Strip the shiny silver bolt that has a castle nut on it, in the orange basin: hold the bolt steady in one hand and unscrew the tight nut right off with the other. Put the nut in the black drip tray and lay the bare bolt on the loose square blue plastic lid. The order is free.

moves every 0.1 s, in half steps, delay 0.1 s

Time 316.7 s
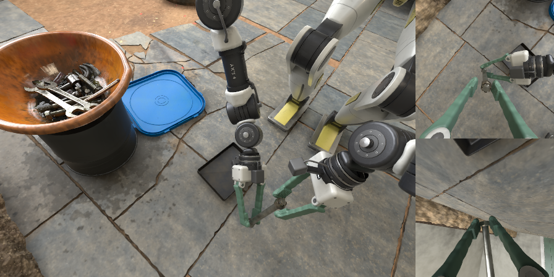C557 R544661281505554416591533526023e513559383 L554627285469595492514513598034e643542252

hold
L502500501502494501500
L498498499510466503500
L498498499521436507500e523532533
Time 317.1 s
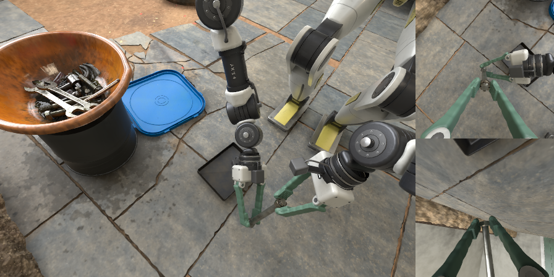C557 R544660281505554416591533526023e512559383 L555627285469595492510512599023e644543253

L500500500529412509500
L500500500534398509500
L500498500534394509500
L500498500535394510500
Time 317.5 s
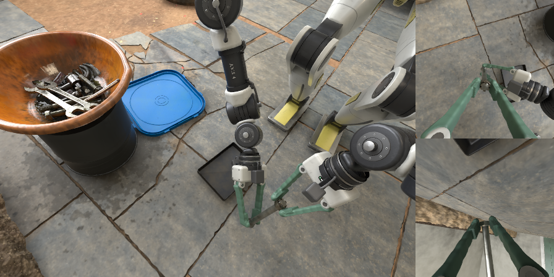C557 R544661281505554416591532526023e512558383 L555627285469595492447490584022e651553264

L500500500535392510500
L499500502536392508500
L502500501536394508500
L502500501535394510500e522538594
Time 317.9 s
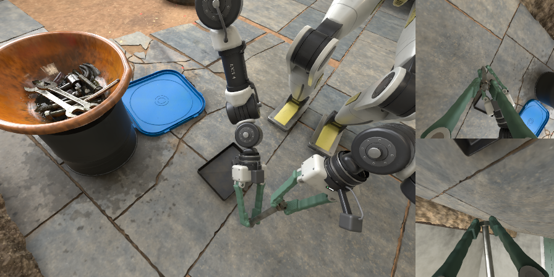C557 R544661281505554416591533527023e513559383 L554627285469595492406470516022e656562281

L502500501534392509500
L501500503534392509500
L499500502535394510500
L500500500535394510500
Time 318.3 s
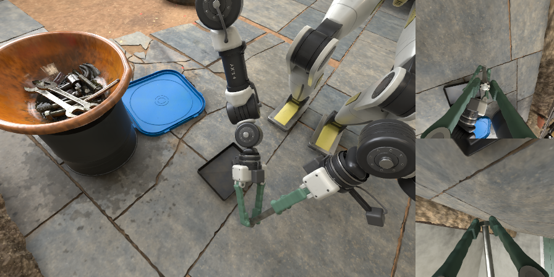C557 R545661281505554416591533527023e513559383 L555627285468594491428470438022e660567299

L501500503536394508500
L501498503536392508500
L500498504535392510500
L498500504535394510500
